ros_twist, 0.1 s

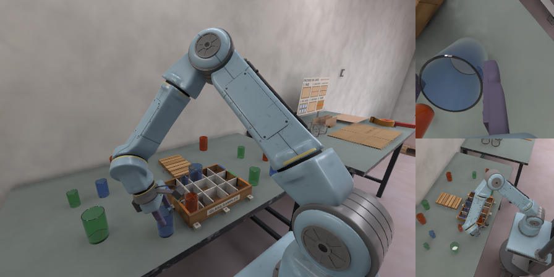R 404 181 71, -19 -28 -94, -83 56 0, 64. Base. Camera -4 315 476, 76 -54 -35, -58 -82 1

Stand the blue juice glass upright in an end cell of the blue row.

twist: {linear: {x: 0.000, y: 0.000, z: 0.000}, angular: {x: 0.00, y: 0.00, z: 0.00}}
gripper: {position: 0.024}
cmd_vel: {linear: {x: 0.000, y: 0.000}, angular: {z: 0.00}}
